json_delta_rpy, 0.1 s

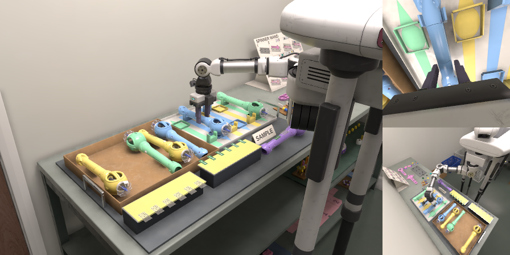R 756 -118 51, 0 1 -100, 0 -100 -1, 38. Base. Camera -133 776 663, 65 -61 -46, -68 -73 0

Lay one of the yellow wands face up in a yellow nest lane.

{"arm": {"position": {"x": -0.2, "y": 3.9, "z": 16.4}, "rotation": {"roll": -0.5, "pitch": 0.2, "yaw": 0.0}}}
